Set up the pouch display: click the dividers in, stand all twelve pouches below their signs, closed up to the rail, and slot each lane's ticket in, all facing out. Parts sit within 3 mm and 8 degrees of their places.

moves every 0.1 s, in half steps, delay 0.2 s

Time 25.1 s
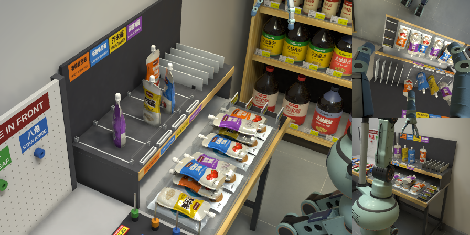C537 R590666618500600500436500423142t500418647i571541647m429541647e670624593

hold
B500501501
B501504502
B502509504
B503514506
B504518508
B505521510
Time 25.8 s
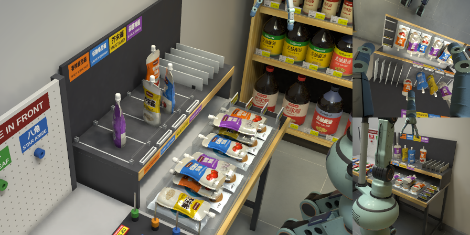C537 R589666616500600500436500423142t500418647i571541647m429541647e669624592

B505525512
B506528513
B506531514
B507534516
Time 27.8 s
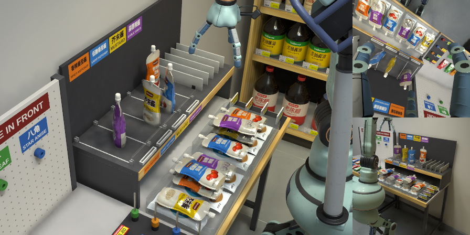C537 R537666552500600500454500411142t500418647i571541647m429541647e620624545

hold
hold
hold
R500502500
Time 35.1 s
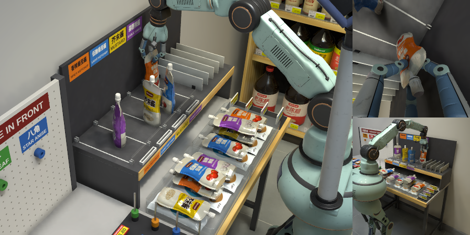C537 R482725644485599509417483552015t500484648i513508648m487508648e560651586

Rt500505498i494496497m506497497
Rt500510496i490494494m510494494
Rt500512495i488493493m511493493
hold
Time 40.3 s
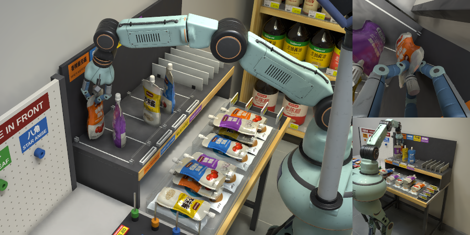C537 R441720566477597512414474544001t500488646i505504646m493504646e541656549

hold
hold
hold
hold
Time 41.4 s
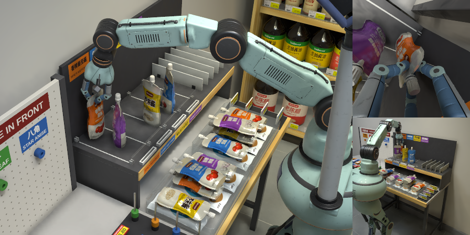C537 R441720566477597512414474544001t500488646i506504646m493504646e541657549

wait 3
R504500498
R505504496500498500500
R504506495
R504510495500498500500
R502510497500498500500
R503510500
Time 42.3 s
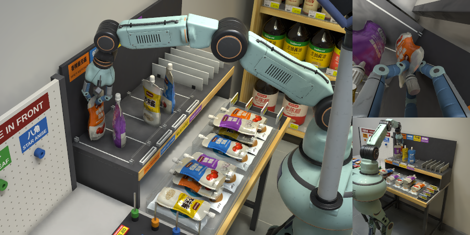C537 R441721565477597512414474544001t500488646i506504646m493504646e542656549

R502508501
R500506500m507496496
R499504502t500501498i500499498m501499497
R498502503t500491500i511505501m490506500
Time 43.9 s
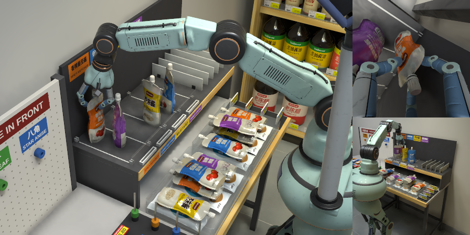C537 R440724566477597512413474543041t500472646i525514647m476514646e541658550

hold
hold
hold
hold
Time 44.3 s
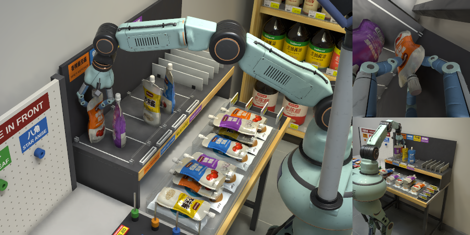C537 R440724566477597512413474543041t500472646i525514647m476514646e541658550

hold
hold
R500480500
R498456499
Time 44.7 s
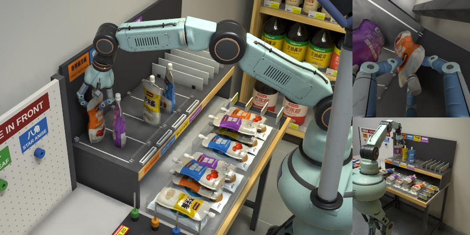C537 R440724566477597512413474543041t500472646i525514647m476514646e541658550

R498436499
R503426500500498500500
R524436490498488499500
R548450478500476497500
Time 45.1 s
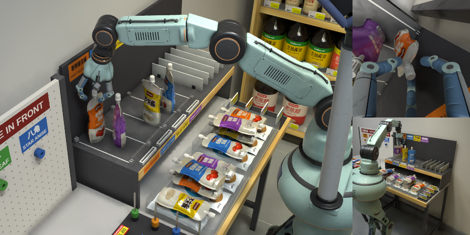C537 R440716566477597512413474543041t500472646i525514647m476514646e541657550

R574468469499460494500
R587484464499448492500
R566496476499446492500
R536504491499448492500
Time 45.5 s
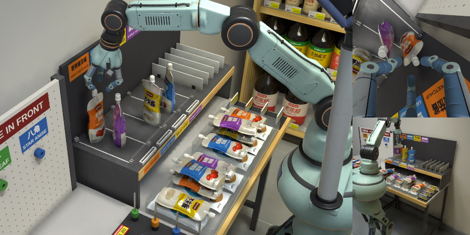C537 R450705562477597507407476527041t500472646i525514647m476515646e550643549

R510514503497454493500
R498512506499464494500
R495510506500476497500
R496506505500484497500
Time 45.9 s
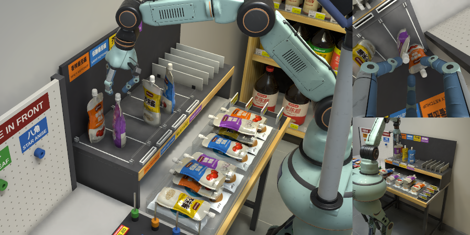C537 R460705559481598498402481490041t500472646i525514647m476515646e557635550

hold
R499500502500498500500
hold
hold
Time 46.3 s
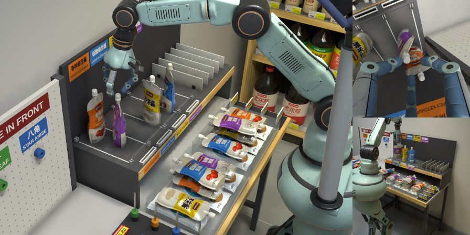C537 R459707560483598496404483477041t500472646i525514647m476514646e555638551

R500524500
R498550499500498500500
R498562499
R500562500
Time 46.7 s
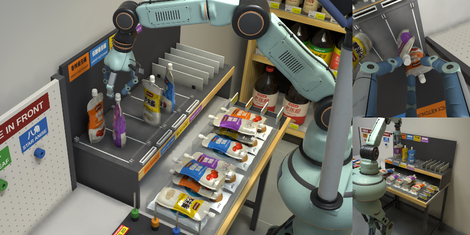C537 R459710560483598496404482476041t500472646i525514647m476514646e555638551

R500556500
R500540500
R500524500
hold
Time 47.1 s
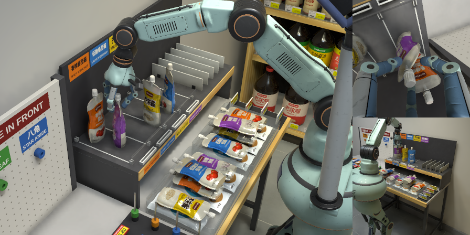C537 R459723560483598495405482476041t500472646i525514647m476515646e553641551

hold
Rt500505500i496498500m504497500
hold
R502500501t500505500i496497500
Rt500505500i496497500m504498500
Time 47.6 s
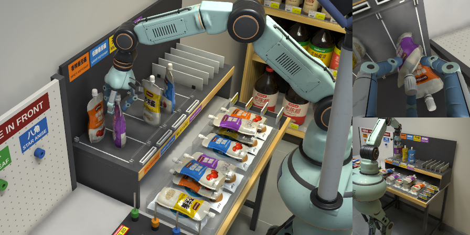C537 R458724560483598495405482476039t500473646i524514647m476514646e552641551

Rt500505500i496497500m504498500
Rt500505500i495498500m504498500
Rt500505500i495498500m504498500
Rt500505500i495497500m504498500
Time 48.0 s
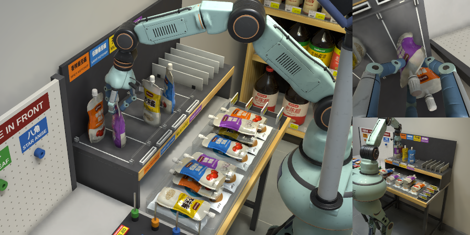C537 R459724560483598495405482476027t500479647i519511647m481511646e552641551

Rt500505500i495497500m504497500
Rt500506500i494496500m505497500
Rt500507499i493496499m505497499
Rt500507499i492496498m506496499
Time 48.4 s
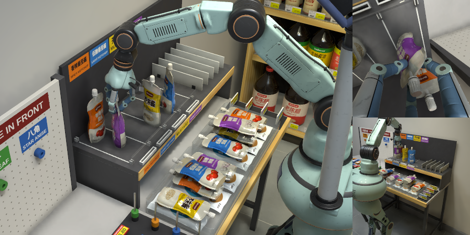C537 R459724560483598495405482476019t500484647i516509648m484509647e552641551

Rt500508499i492495498m506496499
Rt500503499i496498498m507496499
Rt500504498i496497498m504498498
Rt500508496i491494495m508495496
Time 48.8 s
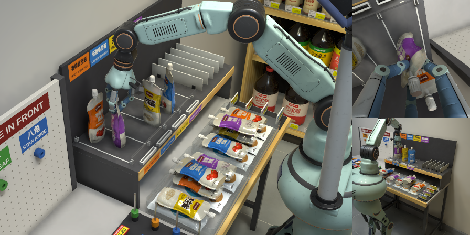C537 R459724560483598495405482476012t500488648i512507649m486508648e552641551

Rt500512495i486492493m512493493
hold
hold
hold
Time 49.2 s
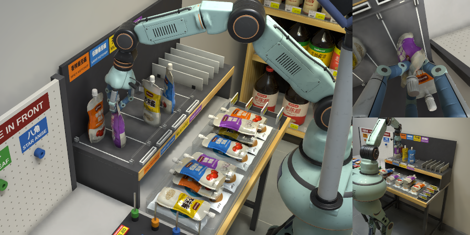C537 R459725560483598495405482476006t500491647i510506648m489506647e552641551

R502500501
hold
R503500500
hold
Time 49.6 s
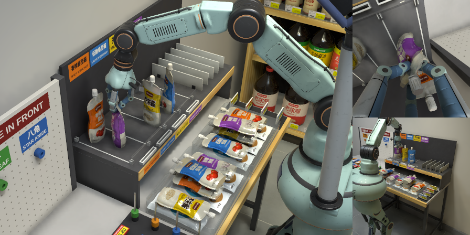C537 R459725560483598495405482476005t500492647i508506647m489506647e552641551

hold
R502500501
hold
hold
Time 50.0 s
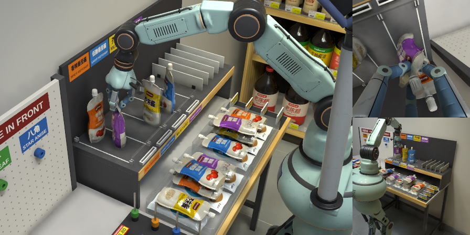C537 R459725560483598495405482476004t500492647i506507647m489506647e553641551

hold
hold
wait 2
R500492500
R500484503
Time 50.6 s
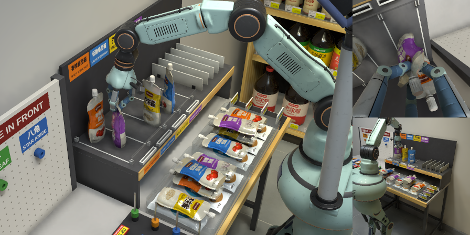C537 R459725560483598495405482476004t500492647i506507647m490506647e553640551

R504480515500504500500
R508476530500508500500
R512474548500512500500
R517476562500516500500
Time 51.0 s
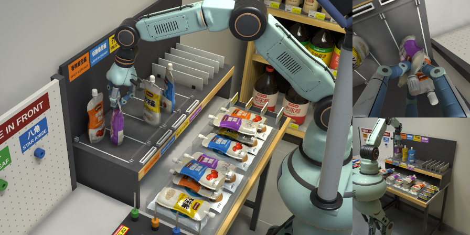C537 R460722562483598496404483478003t500491647i505507647m491506646e553640552

R521484580500522500500
R525492592500526500500
R526496598501528498500
R526498598503526500500
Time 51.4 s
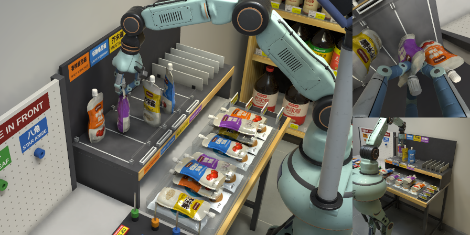C537 R464718577483598498402482491002t500491647i506507647m492506646e556638557

R526500598502526501500
R526498600500528500500
R526498598500528500500
R526500598500526500500
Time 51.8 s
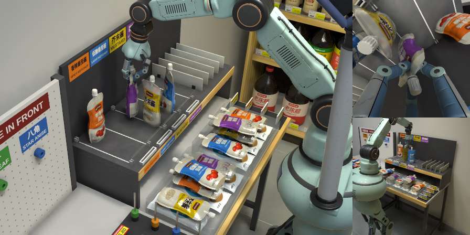C537 R468718596483598501402482508002t500491647i506506647m492506646e558639565

R525498595503526500500
R525500592503526500500
R524502586500524500500
R519506573500520500500
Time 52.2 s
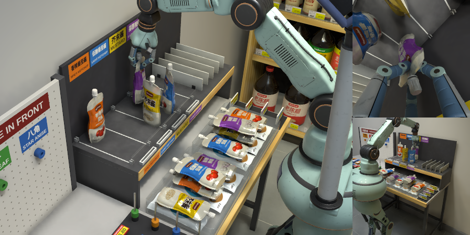C537 R474718620484598505406483530002t500491648i506506647m492506646e559642574

R515506558502516501500
R511506543502512501500
R507504525500508500500m507495496
R503504512
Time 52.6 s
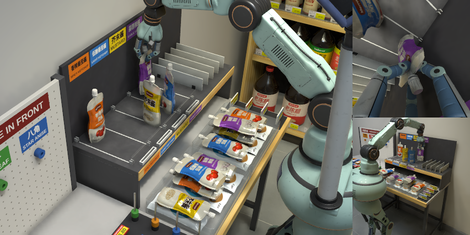C537 R478719635484598507412482543002t500491648i506506647m492506646e559648581

R501502506
hold
hold
hold
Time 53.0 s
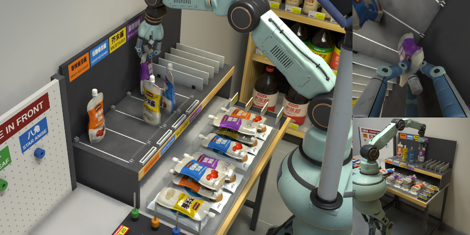C537 R478720637484598508413483545002t500491648i506506647m493506646e559650583

hold
hold
hold
hold
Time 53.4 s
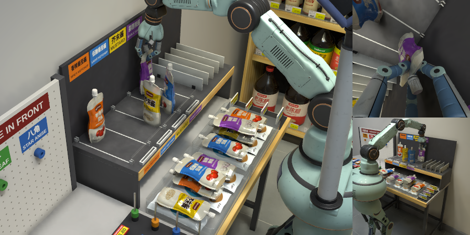C537 R478720637484598508413483545002t500491648i507506647m493506646e559650583

hold
hold
hold
hold
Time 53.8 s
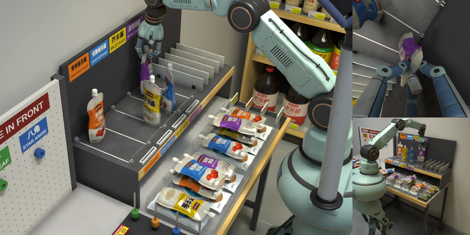C537 R478720637484598508413483545002t500490648i507506647m494506645e559650583

hold
hold
hold
hold
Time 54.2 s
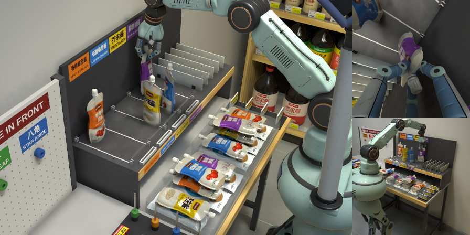C537 R478720637484598508413483545002t500490648i507506647m494506645e559650583

hold
hold
R503498500500504500500
R503500500500506500500
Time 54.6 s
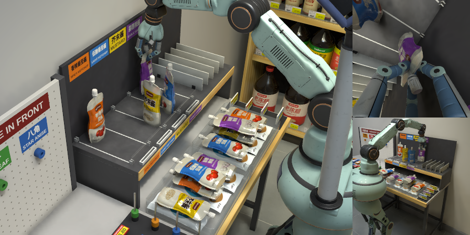C537 R478720637484598508413483545002t500490648i507506647m494506645e559650583

R503504502500508500500
R503506502500510500500
R503508500500508500500
R501508498
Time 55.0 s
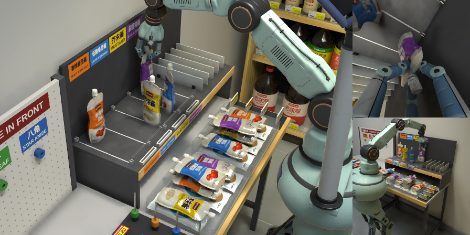C537 R479721638485598509415483549002t500490648i507506647m494506645e559650583

R500508500
R500508500
R500504500t500503497i498497497m499498499
R497500500t500491499i509503499m489503501
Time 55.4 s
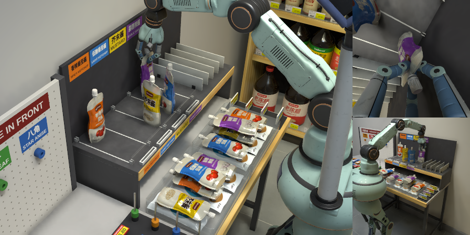C537 R479723638485598509416483552002t500490648i507506647m494506645e559650583

Rt500483499i517508500m482508502
R496500499t500484499i518509501m482509502
R496500499t500489499m487506501
R496500499t500496499i505503500m495503500
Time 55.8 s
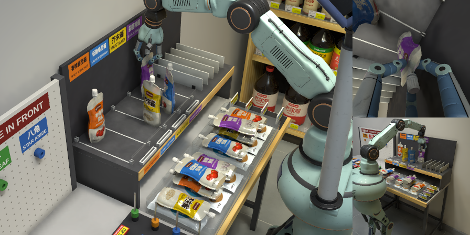C537 R478724638485598509416483552024t500478647i517510646m483510646e558650583

R497500500m499500500
Rt500501500
hold
hold
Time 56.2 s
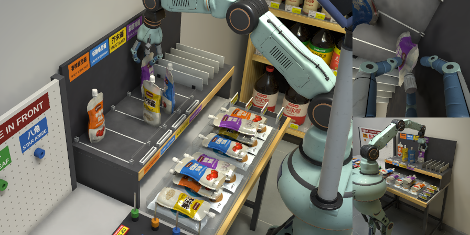C537 R477724638485598509416483552041t500471646i525514646m475514646e558651584

hold
hold
hold
hold
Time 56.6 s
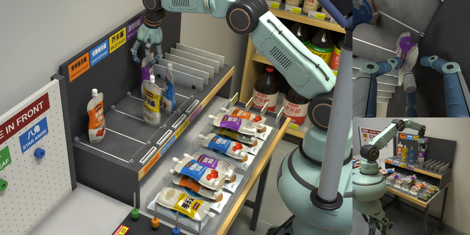C537 R478724638485598509416483552040t500472646i524514646m476514646e558651584

hold
hold
hold
hold
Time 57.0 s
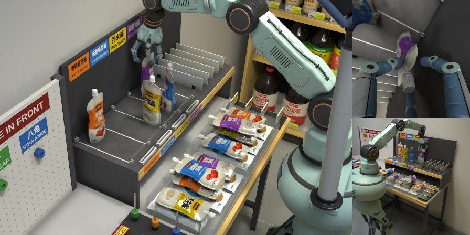C537 R478724638485598509416483552040t500472646i524514646m476514646e558651584

hold
hold
hold
hold
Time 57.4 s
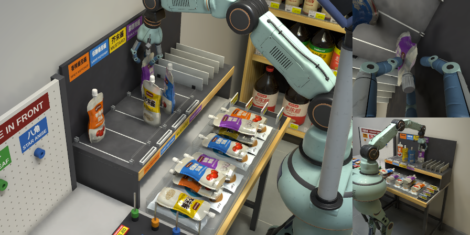C537 R478724638485598509416483552040t500472646i524514646m476514646e558651584

R500476500
R500450500
R500426500
R507422497
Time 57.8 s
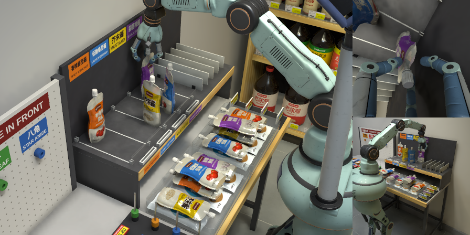C537 R477720638485598509416482552040t500472646i524514646m476514646e558651583

R540442479
R578470457500502500500
R604486442500510500500
R606496438501522498500
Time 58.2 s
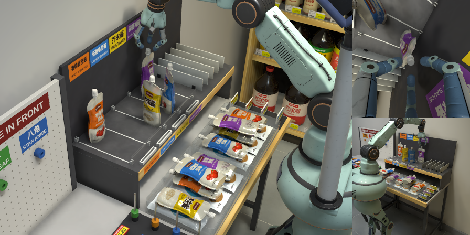C537 R483707635485598509416482552040t500472646i525514646m476514646e562645581

R572500451500540497500
R532502469498556499500
R507504480498564499500
R500502483498568499500
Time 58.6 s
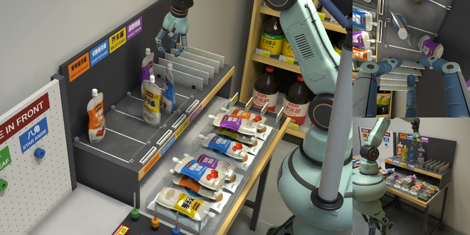C537 R502706624487598513430482569040t500472646i524514646m476514646e578625569

R499502484498568499500
R499502487498568499500
R498502486500570500500
R498502486500568500500
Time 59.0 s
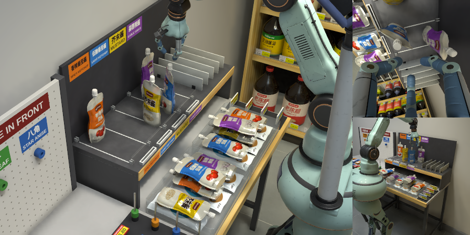C537 R502706620495598517472483595040t500472646i524514646m476514646e578624566

R499502487500566500500
R499502487500568500500
R499500487500570500500
R498500486500568500500
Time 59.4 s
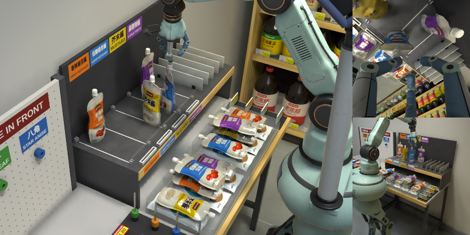C537 R502706618504598517522483596040t500472646i524514646m476514646e574626566

R498502486500568500500
R499502487500568500500
R499502487500566500500
R499500487500562500500
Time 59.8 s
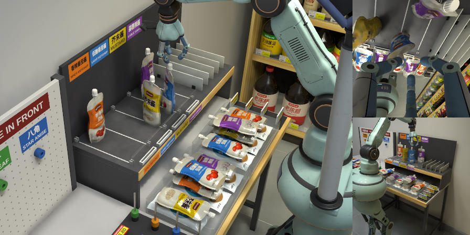C537 R502706615511598513566483573040t500472646i524514646m476514646e571629567

R500500490498552499500
R500500493498542499500
R501502496500530500500
R501500496500520500500
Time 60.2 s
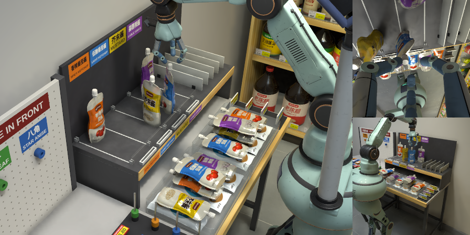C537 R502707612516598507591483538040t500472646i525514646m476514646e568631568

hold
hold
hold
R501524498500498500500
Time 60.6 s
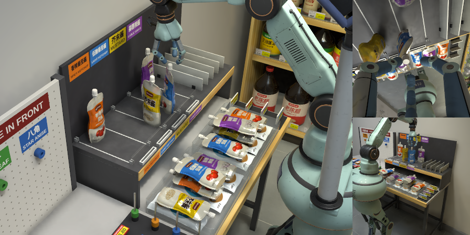C537 R503707611517598504595482527040t500472646i525514646m476514646e567632568

R502550497502496501500
R500562497
R500562497500498500500
R500554500
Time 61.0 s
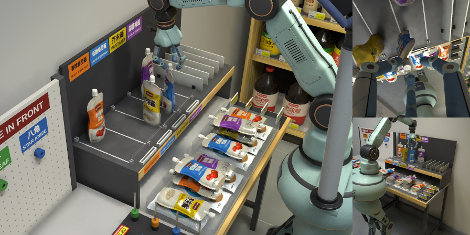C537 R503714611517598505594483528040t500472646i525514646m476514646e567632568

R500544500
R500524500
hold
hold
